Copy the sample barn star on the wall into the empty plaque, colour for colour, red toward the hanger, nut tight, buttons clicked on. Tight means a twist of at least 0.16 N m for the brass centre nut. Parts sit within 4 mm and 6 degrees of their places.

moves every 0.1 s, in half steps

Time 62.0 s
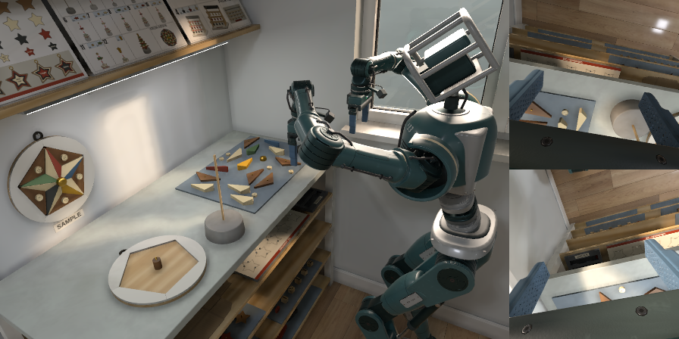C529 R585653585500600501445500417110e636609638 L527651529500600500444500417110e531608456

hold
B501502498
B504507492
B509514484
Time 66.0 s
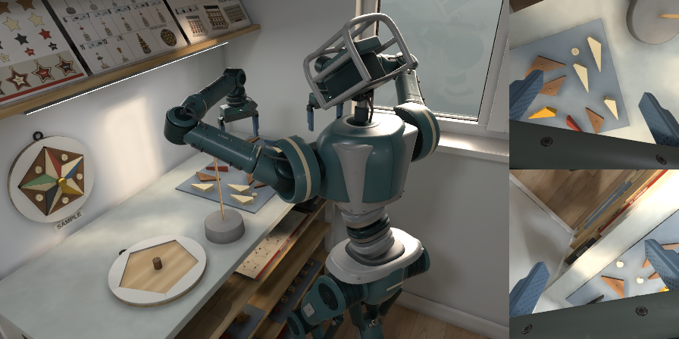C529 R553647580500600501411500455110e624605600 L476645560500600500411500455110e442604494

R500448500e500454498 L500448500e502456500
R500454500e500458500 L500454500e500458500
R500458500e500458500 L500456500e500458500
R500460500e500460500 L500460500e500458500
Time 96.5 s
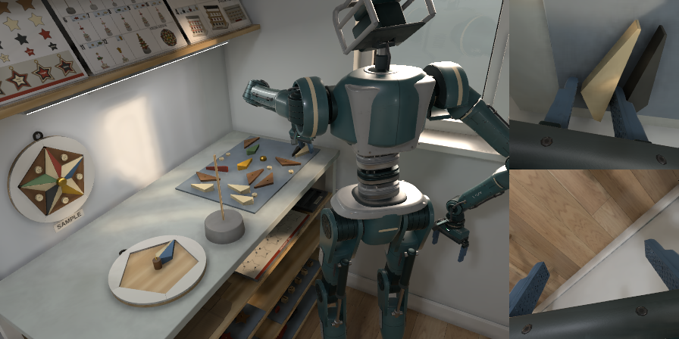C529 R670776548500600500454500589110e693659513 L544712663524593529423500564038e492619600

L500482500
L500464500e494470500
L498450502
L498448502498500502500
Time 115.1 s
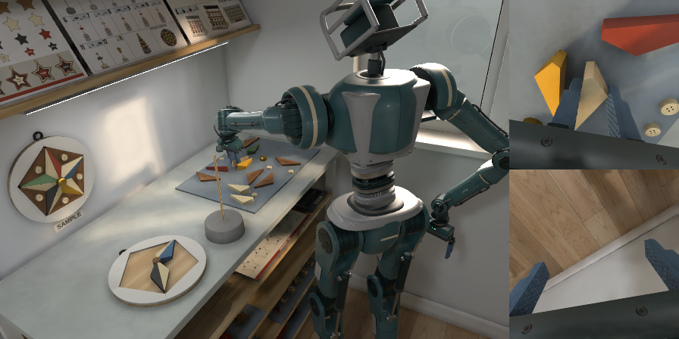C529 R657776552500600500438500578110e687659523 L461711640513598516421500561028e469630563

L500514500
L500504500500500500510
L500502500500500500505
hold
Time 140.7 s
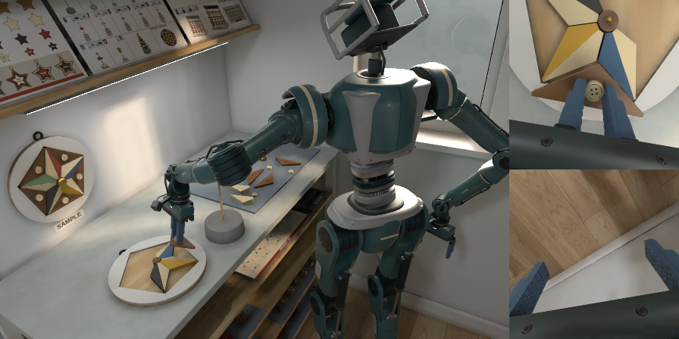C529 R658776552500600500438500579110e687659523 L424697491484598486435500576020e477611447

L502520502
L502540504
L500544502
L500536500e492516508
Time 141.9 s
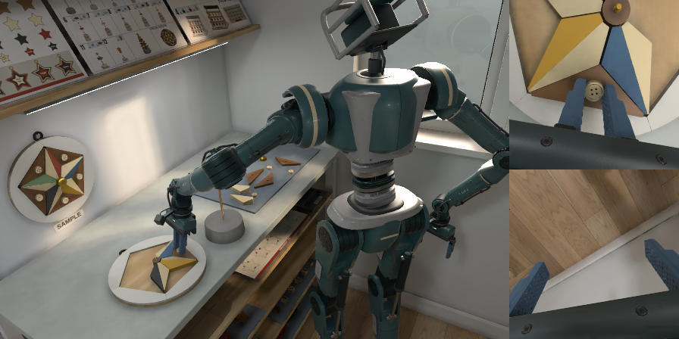C529 R658776552500600500438500579110e687659523 L424710491484598486435500576020e473615450

L500508500
L500508500
hold
hold
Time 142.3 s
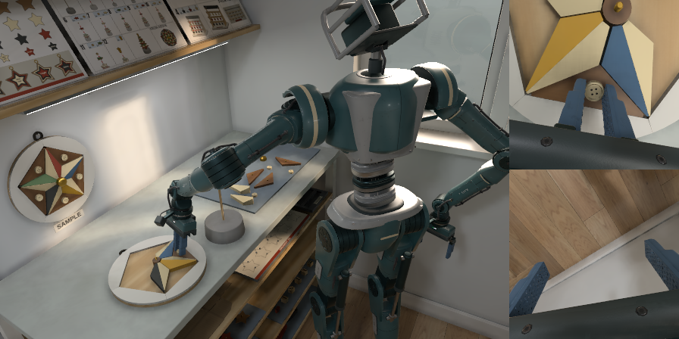C529 R658776552500600500438500579110e687659523 L424711491484598486435500576020e473615451

L500502500502500500510
L500502500502500500505
hold
hold
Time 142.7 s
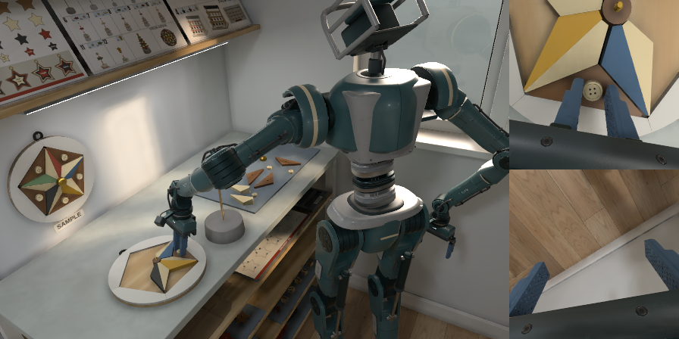C529 R658776552500600500438500579110e687659523 L424711491483598487435499576025e473615451

L500490500
L500470500
L500452502
L500442508500496500500e513486489
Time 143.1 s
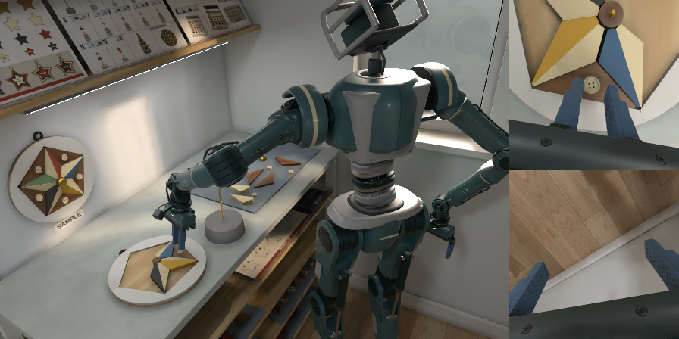C529 R658776552500600500438500579110e687659523 L424703491484598487435499576025e475613449

L500446530498484500500e494494504
L499460564498466502500e465504528
L499468594496450504508e437516557
L502472612496440504500
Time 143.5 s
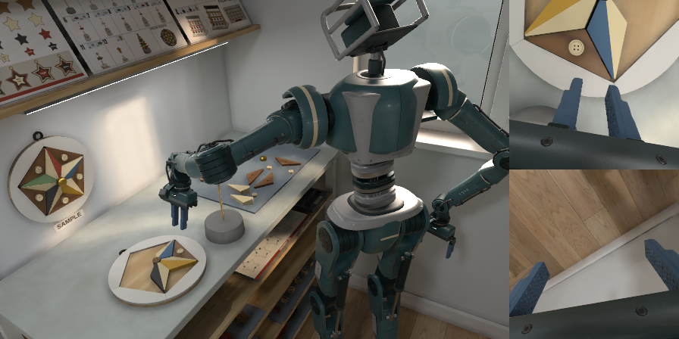C529 R658776552500600500438500579110e688659523 L424694507487597480416500554032e468614455

L512474617496434502500
L524478617494428502500
L536484614494424502500
L550492611494422502500
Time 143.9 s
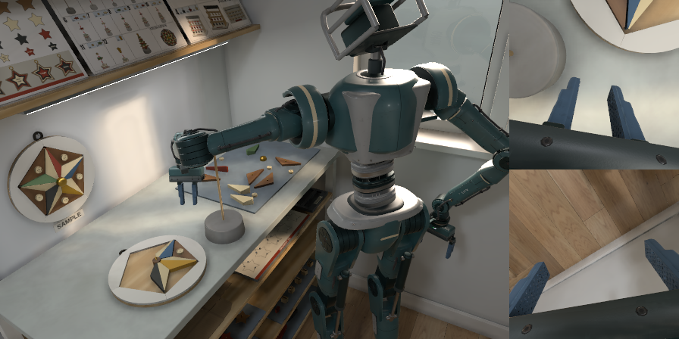C529 R658776552500600500438500579110e687659523 L430690532499596472400500503033e452614477

L563500603494422500500
L575508596494422500500
L584516584496424498500
L592524577496428498500
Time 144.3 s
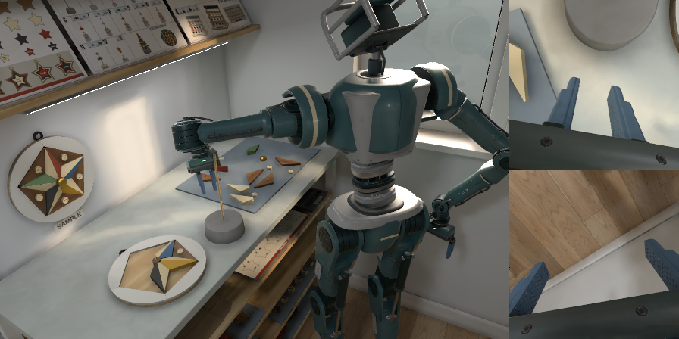C529 R658776552500600500438500579110e687659523 L447692552517594471414499448033e446613497

L597528565496430496500e491500558
L601532557498434496500e494498546
L590536545500444496500
L565538529500462496500
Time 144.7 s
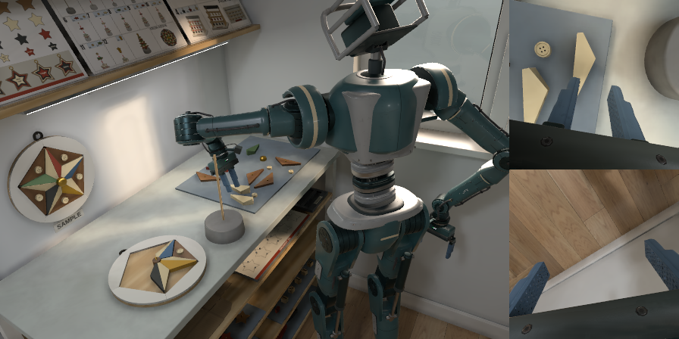C529 R658776552500600500438500579110e687659523 L466699563530593479444499417033e445613508

L537532516500478498500
L514516507
L502504502502498500500
hold
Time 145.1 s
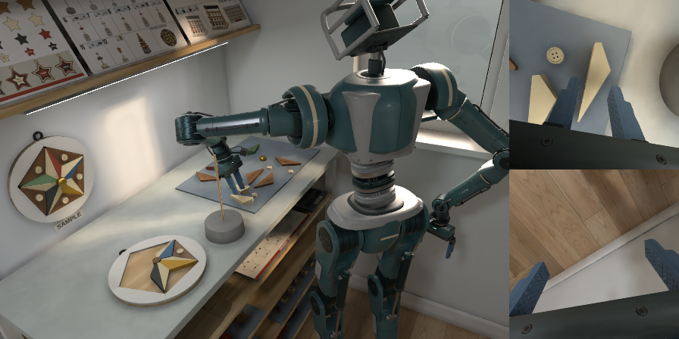C529 R658776552500600500438500579110e687659523 L469702565532593481450499413033e445614511

hold
L505498560511494515507
L510496613519492529500
L509496589513494521500
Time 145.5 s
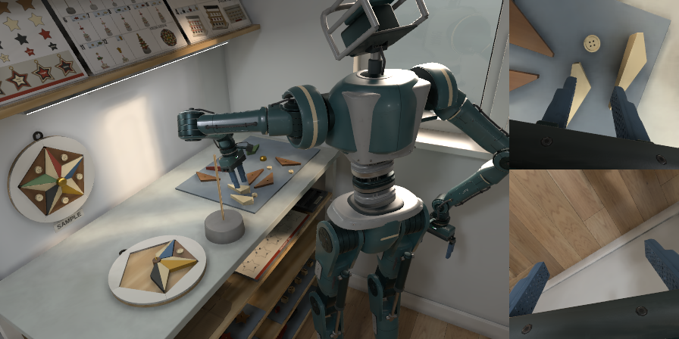C529 R658776552500600500438500579110e687659523 L470702577522597488453500412040e445614518

L502498532506498508500
hold
hold
hold
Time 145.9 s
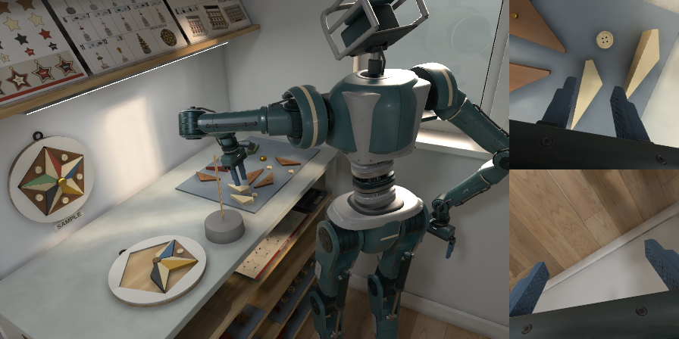C529 R658776552500600500438500579110e687659523 L471701581519598491454500411040e445614521

hold
hold
hold
hold
L500532500
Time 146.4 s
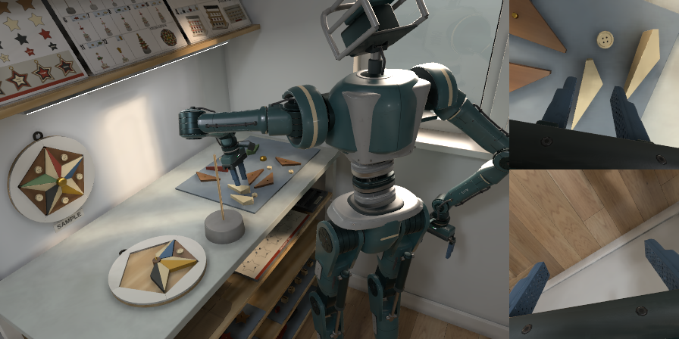C529 R658776552500600500438500579110e687659523 L471701581519598491454500411040e445614521

L500562500e505514526
L502558500
L500536502500500500494
L500518500
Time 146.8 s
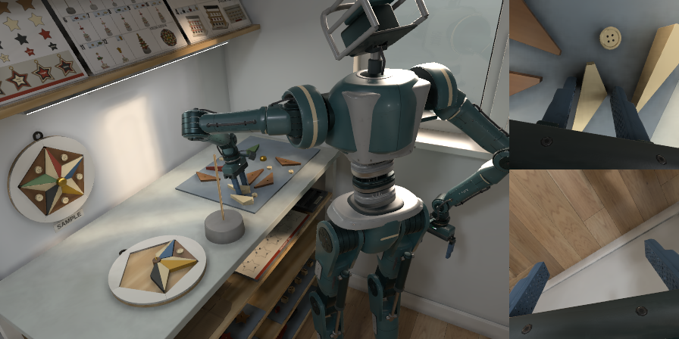C529 R658776552500600500438500579110e687659523 L470712581519598490454500411036e446617526

L500506500500500500494
hold
L500500500500500500494
hold
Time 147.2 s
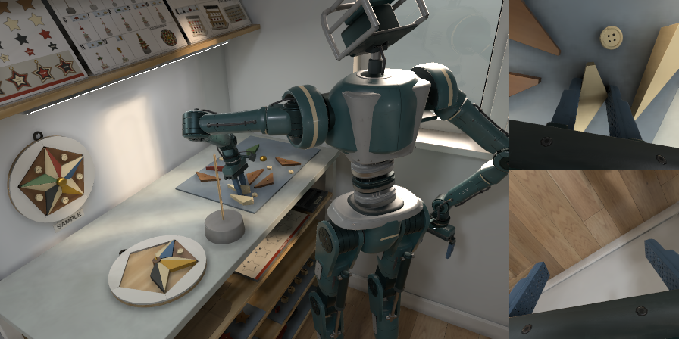C529 R658776552500600500438500579110e687659523 L471713581519598490454500411028e446617526

L500498500
L500478500
L498456500500500500494
L492446502500506500500
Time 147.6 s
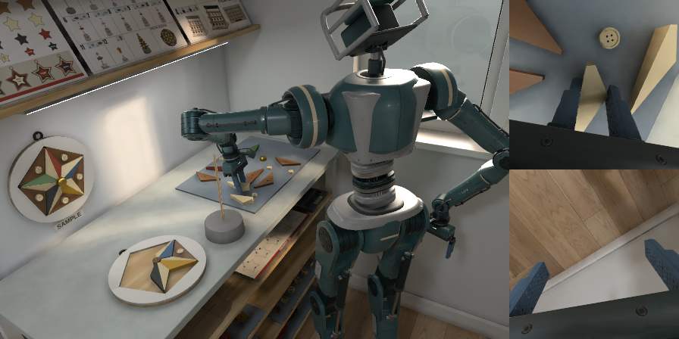C529 R658776552500600500438500579110e687659523 L470708581519598490453500411028e446616524

L480448503500514500500
L450464505500536500500
L417480508498558500500
L397488511498574500500e503492524
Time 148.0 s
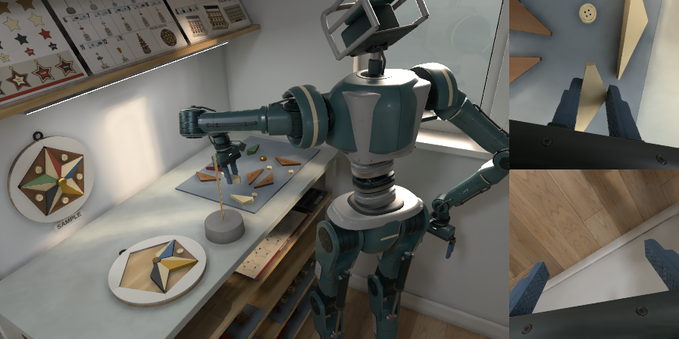C529 R658776552500600500438500579110e687659523 L460700582516598486432500426028e445614523

L387492514500582500500e507494528
L383500514500586502500e508500532
L383510512500586502500
L385520510500584502500
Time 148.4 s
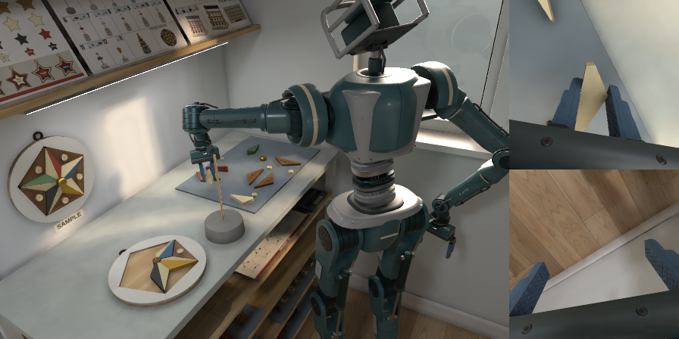C529 R658776552500600500438500579110e687659523 L438699584507598480404501472028e447614530

L391522510500580502500
L413518508500564502500
L444512505500542502500
L472506505500520502500
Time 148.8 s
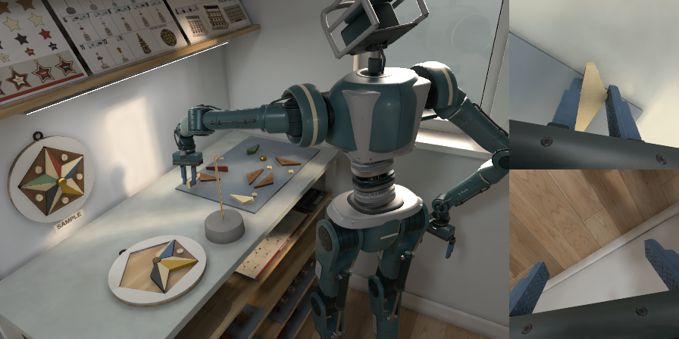C529 R658776552500600500438500579110e687659523 L417703586495598479403500526028e449618536

hold
L500502500500502500500
hold
hold
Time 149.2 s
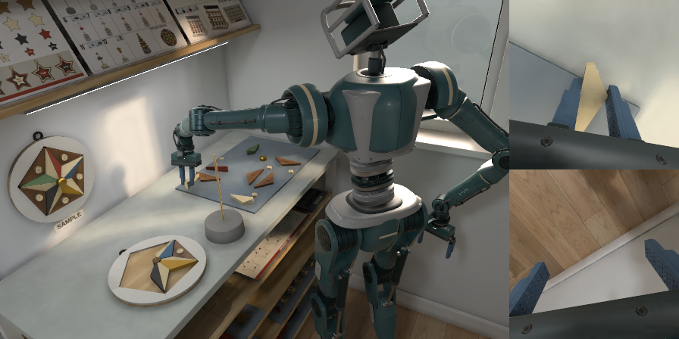C529 R658776552500600500438500579110e687659523 L416703586494598480404500529028e449618537

B501499499
B505495494
B512487484
B520479474
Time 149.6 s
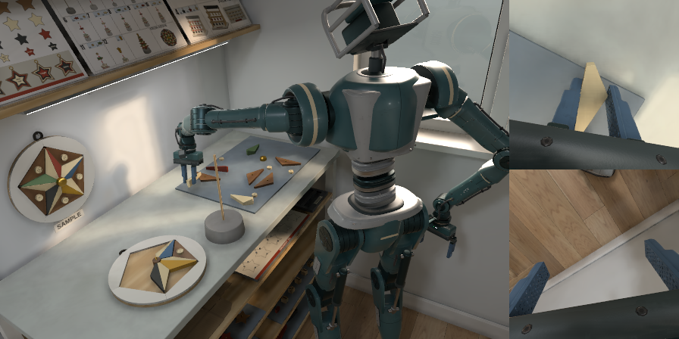C529 R660776553500600500440500580110e689659523 L418704592494598480405500531028e451618542

B525473467
B527471465
B526473467
B521478473
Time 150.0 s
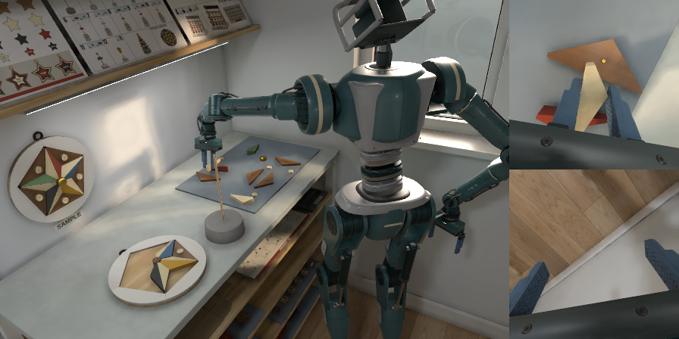C529 R671776559500600500447500585110e697659527 L434703619492598480408500539028e463618570

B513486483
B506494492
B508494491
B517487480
